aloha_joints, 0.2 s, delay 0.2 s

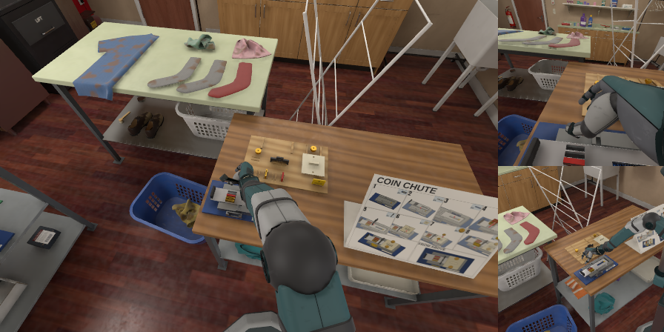R joints -98 59 83 -12 51, -71 718 90, -51 30 -81, 51 86 0, 30, tips 15 16 124, 15 78 125, 6 43 74. Torso joints 684. Base. Head 85 55. Camera -53 245 826, 5 57 -82, 100 -9 0
[-1.704, 1.038, 1.450, -0.217, 0.887, 0.31, 0.015, 0.016, 0.124, 0.015, 0.078, 0.125, 0.006, 0.043, 0.074, 0.684, 0.000, 0.000, 0.000, 1.482, 0.958]

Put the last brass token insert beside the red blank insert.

[-1.705, 1.038, 1.449, -0.216, 0.887, 0.32, 0.015, 0.016, 0.124, 0.015, 0.078, 0.125, 0.006, 0.043, 0.074, 0.684, 0.106, 0.005, 0.091, 1.481, 0.959]
